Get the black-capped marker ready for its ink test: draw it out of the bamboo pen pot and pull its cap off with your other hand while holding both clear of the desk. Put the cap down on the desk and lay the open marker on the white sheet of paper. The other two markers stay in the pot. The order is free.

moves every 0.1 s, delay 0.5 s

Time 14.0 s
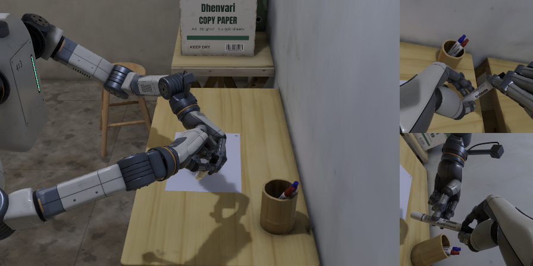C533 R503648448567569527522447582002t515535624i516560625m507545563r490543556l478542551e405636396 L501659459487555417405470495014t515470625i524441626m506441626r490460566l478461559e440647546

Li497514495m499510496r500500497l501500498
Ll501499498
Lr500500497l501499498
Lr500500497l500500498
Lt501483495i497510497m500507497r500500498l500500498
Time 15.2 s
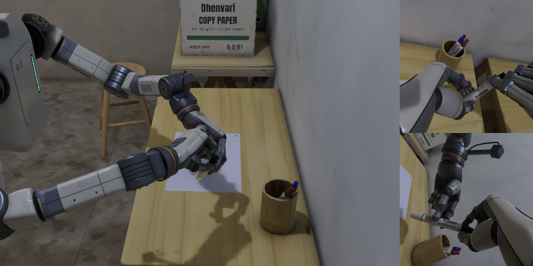C533 R503648448567569527522447582002t515535624i516560625m507545563r490543556l478542551e405636396 L501659459487555417405470495012t515469625i524441627m506442626r490460560l479460554e440647546

Lr500500502l500501502
Li500501500r500500502l500500502
L500501499i500501500
hold
hold
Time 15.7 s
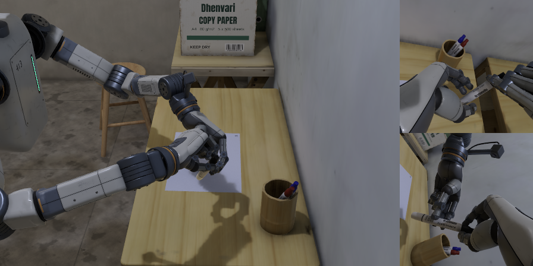C533 R503648448567569527522447582002t515535624i516560625m507545563r490543556l478542551e405636396 L501659459487555417405470495024t515474625i524434626m506435625r490460563l479461557e440647546

Lr500500501
hold
Lt500494500i500506500m500505500
L500501499
L500501498t500494500i500506500m500506500
Lt500498499i500502499m500501499
Lt501490497i499505498m500504498r500500499
Lt502482494i498508497m500507496r500500497l501500497
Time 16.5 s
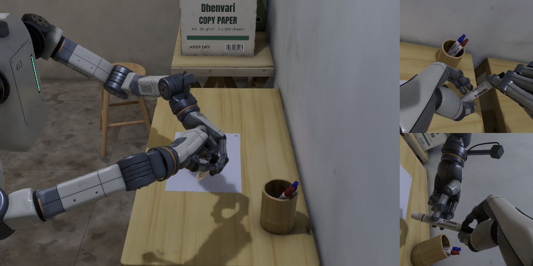C533 R503648448567569527522447582002t515535624i516560625m507545563r490543556l478542551e405636396 L501659459487555417405470495021t515471625i524435626m506435626r490460566l478461559e440647546

Rt504517494 Lt502478492i498510497m500509496
Lr500500497
Lm499510496r500500497l501499497
Li498511496
Lr500500497
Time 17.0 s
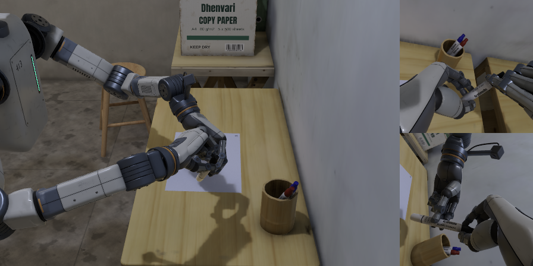C533 R503648448567569527522447582002t514535624i516560625m507545563r490543556l478542551e405636396 L501660458487555417405470495013t515467625i524440625m506439625r490460566l479461559e440647545

Lr499500497l500500498
hold
Lr500499497l500500498
hold
Rt503520492i503482493 Lt503477491i498512496m500511495l500499499
Rt504524490i504478491 Lt503474489i498513495m500512494r499499499
Ri504477490 Lm499513494r499499499
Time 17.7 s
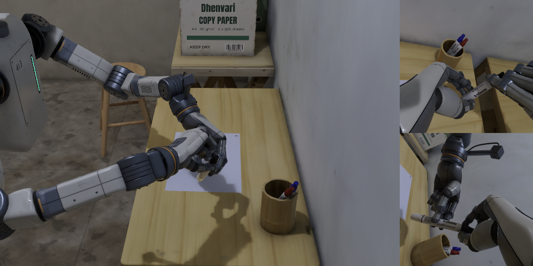C533 R503648448567569527522447582002t515535624i516560625m507545563r490543556l478542551e405636396 L501660458487555417405470495011t515466624i524440625m506440625r490460559l479460553e440647545

Rt504525489 Li497514495l500499499
R500500499t504524490i503476490 Lr500498499
R500499499 L500500500
R501498498
R501496497 L500502501
R502495497
R502494496 L499504502500499501500
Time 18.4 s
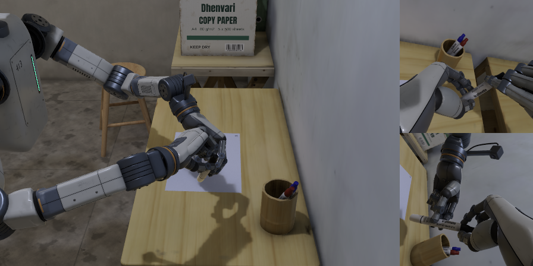C533 R503647448567569527522447582001t517537623i522560625m506545563r490543556l478542551e405636396 L500660458487555417405470495011t514466624i524441625m506440625r490458557l478459551e440647545

R502493496
R503491495 L499506503
R503489494
R501494496 L500502501
R502494495 L500502501
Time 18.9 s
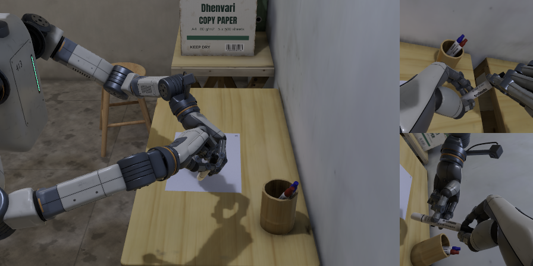C533 R504647447566570527522447582002t516536624i516560625m506545563r490543556l478542551e406635396 L501659458487554417404471496011t515466624i523440626m505440625r490457556l478458551e440647545

R503494495e502495499 L500502502
R502494496e502495499 L499501501
R501497498e501498500
hold
hold
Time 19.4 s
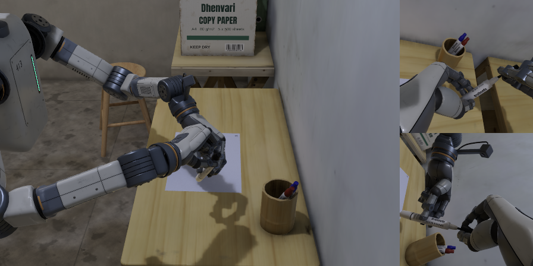C533 R505643445567569527522447582002t516536624i516560625m506545563r490543556l478542551e406634396 L500661459487554417405470495011t515466624i523440626m505440625r490457556l478458551e439648546

hold
R499502501500500503500t502523491i504478491 L501502507503500499500t503476490i498513495m500512495
R498505502499500506500t502520492i504480492 L501505515507500499500t502478492i499512496m500510496
R496510504498501510500t501518493i503482493 L501508523511500499500t502480493i499511496
R493516506497501513500t501517494i502483494 L502511529514500498500t502481493m500509496
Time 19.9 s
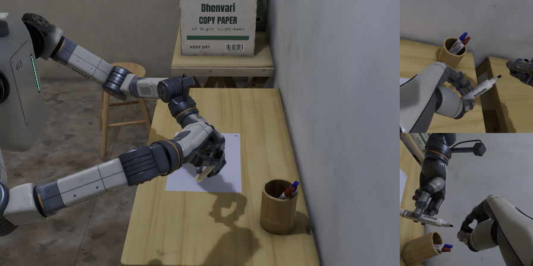C533 R506641443567569527522447582002t516536624i516560625m506545563r490543556l478542551e407632396 L500661459487554417405470495011t515466624i523440626m505440625r490457556l478458551e439648546

R491522510497501514500t501516494i501484494 L503513533516500497500t502482493i498510496
R490527513497501516500i503485494 L503513535517500497500t502482494i498509497m500508496
R489529515497500517500t502515495 L502514536517500498500t502483494
R489528514497501516500t501514495 L502514535517500498500i499508497m500507497e502492518
R489530514496501516500i502485495 L502514535517500497500
